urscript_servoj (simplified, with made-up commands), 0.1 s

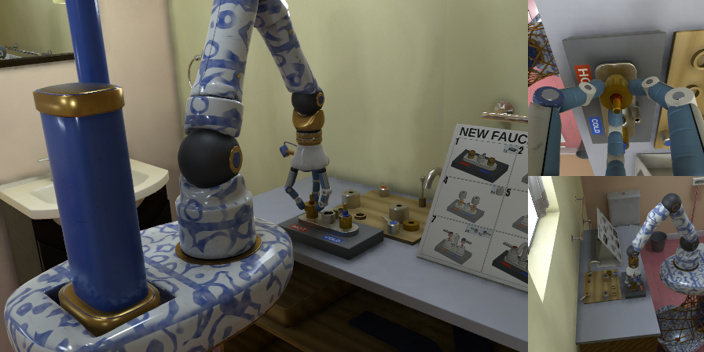R joints -22 22 -10 127 7 32 40, 408 82 79, -1 0 -100, 83 -56 -1, 31, tips 0 -23 145, 20 12 146, -21 11 146. Torso joints 588. Base. Camera -496 -747 539, 64 70 -30, 72 -69 -7
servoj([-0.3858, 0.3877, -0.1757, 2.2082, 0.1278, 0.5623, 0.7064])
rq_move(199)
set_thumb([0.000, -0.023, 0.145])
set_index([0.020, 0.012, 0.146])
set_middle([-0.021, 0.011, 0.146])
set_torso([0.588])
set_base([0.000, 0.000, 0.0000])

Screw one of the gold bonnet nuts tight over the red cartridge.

servoj([-0.4902, 0.3987, -0.2914, 2.2062, 0.2182, 0.5683, 1.1161])
rq_move(225)
set_thumb([0.000, -0.004, 0.136])
set_index([-0.005, -0.002, 0.131])
set_middle([0.006, -0.002, 0.131])
set_base([0.000, 0.000, 0.0002])
